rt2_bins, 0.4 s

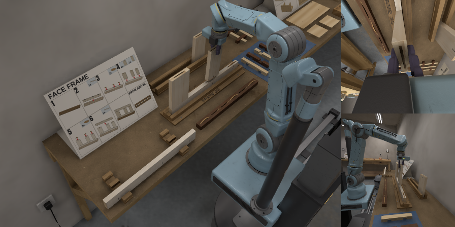R 456 -78 234, 0 0 -100, 100 1 0, 18. Base. Camera -240 849 1158, 47 -44 -76, -69 -73 0

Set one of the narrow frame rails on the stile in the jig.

0 128 129 117 128 128 128 255 128 128 128
